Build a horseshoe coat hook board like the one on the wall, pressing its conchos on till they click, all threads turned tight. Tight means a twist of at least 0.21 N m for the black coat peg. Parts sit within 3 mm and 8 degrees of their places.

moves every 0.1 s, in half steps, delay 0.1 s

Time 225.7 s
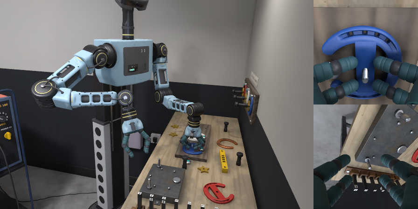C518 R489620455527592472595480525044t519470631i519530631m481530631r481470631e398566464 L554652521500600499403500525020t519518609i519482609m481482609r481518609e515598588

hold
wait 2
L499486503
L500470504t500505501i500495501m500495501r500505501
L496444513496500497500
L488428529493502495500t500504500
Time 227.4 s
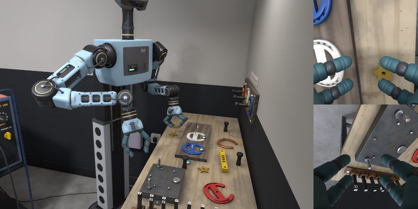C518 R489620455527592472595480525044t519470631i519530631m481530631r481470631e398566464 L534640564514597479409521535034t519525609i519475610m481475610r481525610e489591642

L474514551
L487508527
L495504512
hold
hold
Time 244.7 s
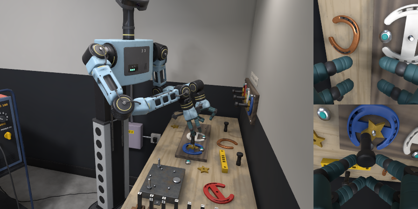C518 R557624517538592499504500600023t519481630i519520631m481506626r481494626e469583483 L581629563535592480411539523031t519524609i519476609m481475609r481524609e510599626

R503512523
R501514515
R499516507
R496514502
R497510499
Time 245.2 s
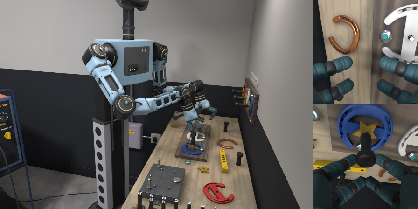C518 R558627521538592499504499600023t519481630i519520631m481506626r481494626e470584485 L581629563535592480411539523031t519524609i519476609m481475609r481524609e510599626

R497506499
hold
hold
hold
hold
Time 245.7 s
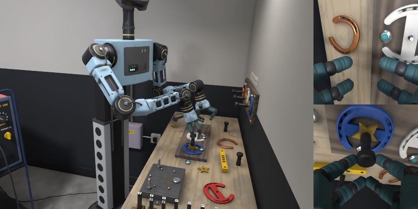C518 R558629521538592499504499600023t519481630i519520631m481506626r481494626e469585486 L581629563535592480411539523031t519524609i519476609m481475609r481524609e510599626

hold
R498500501
R498502501t500509498i500484495m500497499r500503499
Rt500503500i500495499m500499500r500501500
Rt500499500i500501500m500501500r500499500
Rt500497500i500503500m500503500r500497500
Rt500495499i500505500m500505500r500495500
Rt500492500i500508500m500514503r500486503
R497500499t500494500i500506500m500515504r500485504
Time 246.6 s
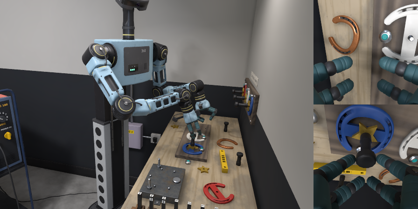C518 R558629521538592499504499600031t519477630i519524631m481510627r481490627e469585486 L581629563534592480411539523031t519524609i519476609m481475609r481524609e510599626

Rt500497501i500502500m500514504r500486504
Rm500509502r500491502
hold
hold
Rt500498500i500502501m500504501r500496501
Rt500489502i500511503m500513503r500488503
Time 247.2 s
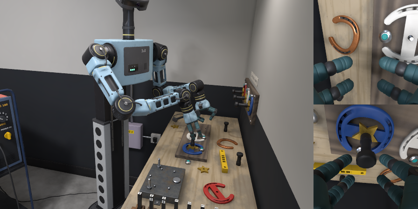C518 R558629521538592499504499600039t519472631i519528631m481526631r481474631e469585486 L581629563535592480411539523031t519524609i519476609m481475609r481524609e510599626

Rt500475503i500525503m500526503r500474503
Rt500468500i500533500m500533500r500466500
Rt500473497i500529497m500529497r500471497
Rm500518497r500482497
hold
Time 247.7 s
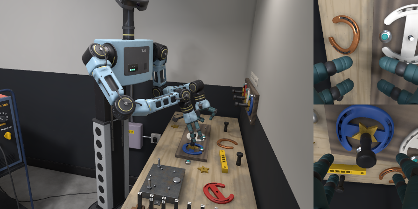C518 R558629521538592499504499600101t519440633i519558633m481557633r481442633e469585486 L581629563535592480411539523031t519524609i519476609m481475609r481524609e510599626

Ri500503499
hold
hold
R496494500
R494488501
R491478500
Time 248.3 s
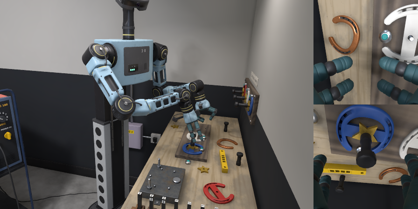C518 R558629521538592499504499600112t519434631i519566631m481566631r481434631e469585486 L581629563535592480411539523031t519524609i519476609m481475609r481524609e510599626

R488468499502502499500t500512500i500488500m500488500r500512500
R487460496502506499500t500513500
R486454489504512500500t500512500i500489500m500489500r500511500
R487452482508520498500t500511499i500490499m500490499r500510499
R487454473513530498500t500512495i500489499m500489499r500511499
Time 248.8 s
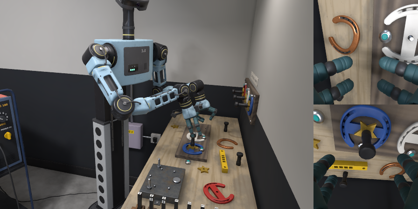C518 R556622520539592499508498600090t519448631i519554631m481554631r481446632e469584484 L581629563535592480411539523031t519524609i519476609m481475609r481524609e510599626

R485460465514540497500t500512490i500489495m500489495r500511496
R483468457519550497500t500518483i500488488m500487488r500512488
R481478449521558498500t500514485i500483482m500483482r500517482
R479490446524562499500t500511489i500486485m500486485r500514485
R478504444524566499500t500503495i500489488m500490488r500511488
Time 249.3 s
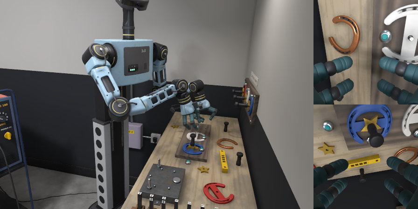C518 R553616512540592498537486592046t519471614i519533619m481533619r481466619e465585482 L581629563534592480411539523031t519524609i519476609m481475609r481524609e510599626

R478516444525566501500t500502497i500496495m500496495r500507492
R480526443524568504500t500502498i500498497m500498497r500502497
R478536444524568508500i500498498m500497498r500502498
R480546443522568509500t500502499i500496498m500496498r500502499
R480554443520566512500t500501500i500498499m500498499r500501499
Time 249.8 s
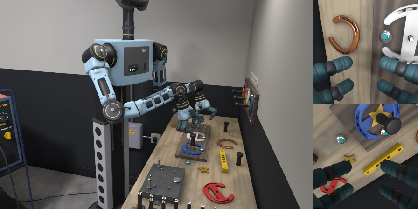C518 R550620501536593497574474562034t519475609i519526610m481526610r481475610e459589483 L581629563535592480411539523031t519524609i519476609m481475609r481524609e510599626

R480560447517562512500
R481564454514556511500
R485566461512548510500
R487564471510538506500
R491560478507528505500
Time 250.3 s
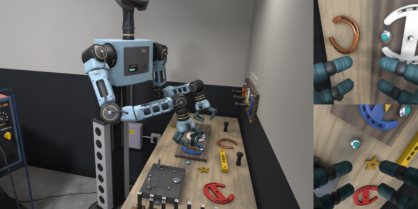C518 R546632491527596495593475525032t519476609i519524609m481524609r481476609e456592486 L581629563535592480411539523031t519524609i519476609m481475609r481524609e510599626

R493552486504518503500
R496544491501510502500
R496532496
R497522499
hold
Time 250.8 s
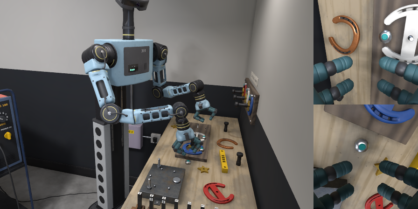C518 R545642489524597494596477515032t519476609i519524609m481524609r481476609e456593489 L581629563535592480411539523031t519524609i519476609m481475609r481524609e510599626

R498506501
hold
hold
hold
R500514500503500510500
R503532501505500520500
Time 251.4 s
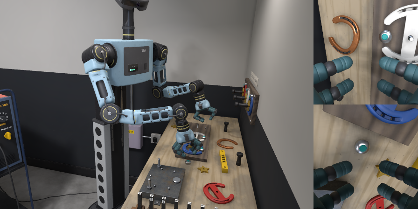C518 R545643489524597494596477515032t519476609i519524609m481524609r481476609e456593489 L581629563535592480411539523031t519524609i519476609m481475609r481524609e510599626

R508556503508500534500
R511574504510500542500
R506566504508500534500
R502548504505500522500t500505500i500495500m500495500r500505500
hold
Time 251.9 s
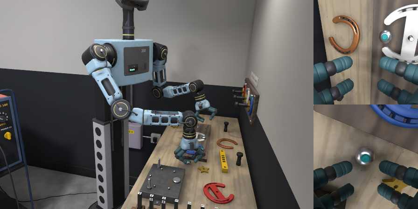C518 R547654489504600499599496514032t519476609i519524609m481524609r481476609e469588492 L581629563535592480411539523031t519524609i519476609m481475609r481524609e510599626

Rt500505500i500495500m500495500r500505500
Rt500505500i500495500m500495500r500505500
Rt500505500i500495500m500495500r500505500
Rt500503500i500497500m500495500r500505500
Rt500499500i500500499m500495500r500505500
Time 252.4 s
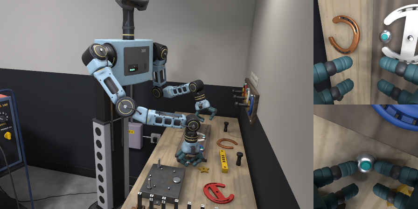C518 R547657489500600500599500514018t519483609i519518610m481517609r481483609e472587493 L581629563535592480411539523031t519524609i519476609m481475609r481524609e510599626

Rm500495500r500505500
Rm500495499r500505500
Rm500495500r500505500
Rm500495500r500505500
Rm500495500r500505500
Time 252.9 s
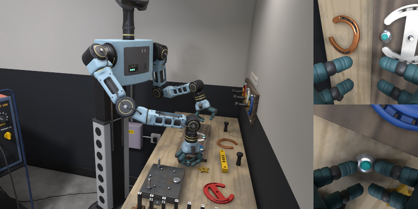C518 R547657489500600500599500514020t519482609i519518609m481510609r481490609e472587493 L581629563535592480411539523031t519524609i519476609m481475609r481524609e510599626

Rm500497500r500503500
Rt500503498i500495498m500497497r500503497
hold
Rt500504498m500497497r500503497
hold
Ri500495498m500497498r500503498
Rt500504498i500494497m500496497
Rr500504497
Rt500505498i500493496m500495497r500505497
hold
R497492499t500506497i500492495m500494496r500506496
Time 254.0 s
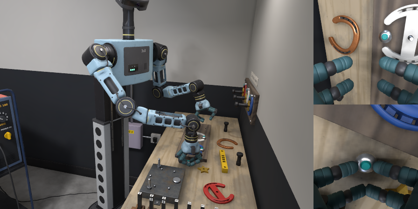C518 R547657489500600500599500514017t519484609i519517609m481506608r481494608e472587493 L581629563535592480411539523031t519524609i519476609m481475609r481524609e510599626

R497480499i500491494m500494495
R496458500500500496500t500507496i500490494m500493495r500507495
R496438502497500490500
R494414501496500479500i500488493m500492494r500508494
R494398501494500470500
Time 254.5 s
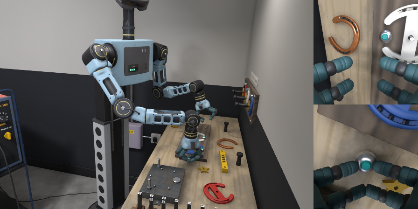C518 R547648489505600499599496514017t519484609i519517609m481505608r481494608e468588491 L581629563534592480411539523031t519524609i519476609m481475609r481524609e510599626

R492388502492500462500t500508495i500487491m500491493r500509493
R492384502491500455500
R492394502490500454500t500509494i500486490m500490492r500510492
R494410501491500455500
R495436503494500465500i500485489m500489491r500511491
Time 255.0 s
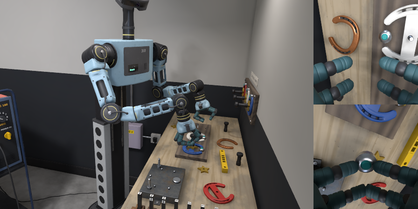C518 R546628489533594493594469515017t519484609i519517609m481505608r481495607e454593487 L581629563534592480411539523031t519524609i519476609m481475609r481524609e510599626

R496460502495500476500t500510493i500484488m500488490
R496480502497500486500r500512490
hold
hold
hold
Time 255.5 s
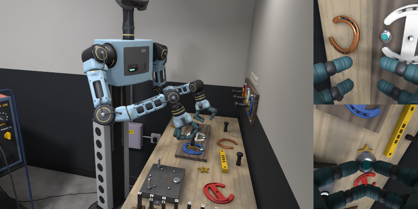C518 R546623489543590491590459516017t519484609i519517609m481505607r481495607e450594486 L581629563535592480411539523031t519524609i519476609m481475609r481524609e510599626

hold
B500500502
B501499509
B501499520
B502498530
B503498539
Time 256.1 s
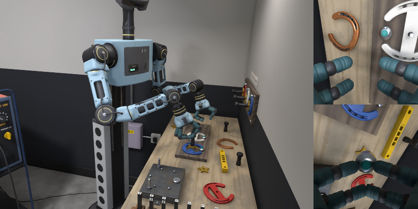C518 R549623492543590492589459519017t519484609i519517609m481505607r481495607e452594486 L581629566535592481410539520031t519524609i519476609m481475609r481524609e509599627

Ri500483487 B504497548
B504497557
B504497564
R498498501 B505497569
B505496573
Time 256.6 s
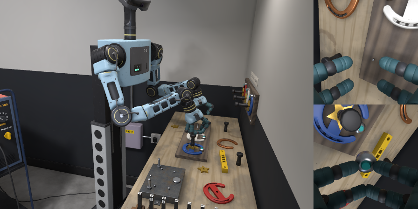C518 R563623509544590501584459535017t519484609i519517609m481505607r481495607e470594485 L581629588538592488408539503031t519524609i519476609m481475609r481524609e498599634

B506496576
B506496579
B506496580
B505496578
B505496576
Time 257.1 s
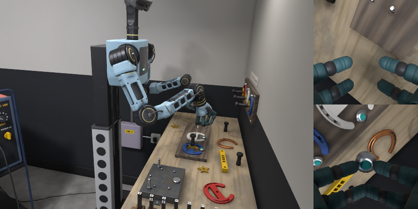C518 R578623539542590513570459558017t519484609i519517609m481505607r481495607e496594489 L572629621540592500411539476031t519524609i519476609m481475609r481524609e479599641

B505496573
B505496568
B505497561
B504497554
B503498546
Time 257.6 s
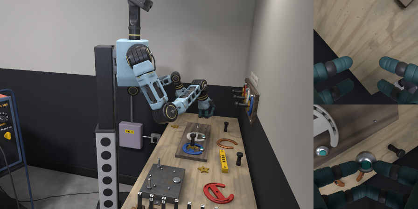C518 R583623570537590524552459575017t519484609i519517609m481505607r481495607e517594500 L556629647539592510421539453031t519524609i519476609m481475609r481524609e461599641

B503498538
B502498528
B501499518
hold
hold
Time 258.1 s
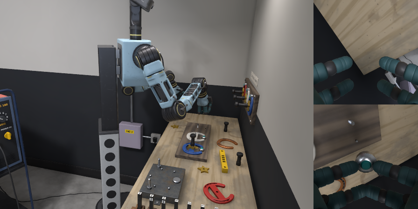C518 R583623585533590528542459581017t519484609i519517609m481505607r481495607e527594507 L546629658537592515427539443031t519524609i519476609m481475609r481524609e452599640

hold
hold
R501498497499502503500
R503502496496504506500
R508512494490506516500
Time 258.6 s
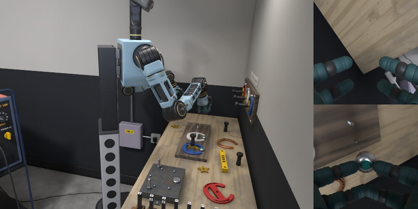C518 R583623585533590528543459581017t519484609i519517609m481505607r481495607e527594507 L546629658537592515427539443031t519524609i519476609m481475609r481524609e453599640

R512526489485510523500
R521550487476514532500
R522570487471516539500
R521584487470516542500
R516588487472514539500
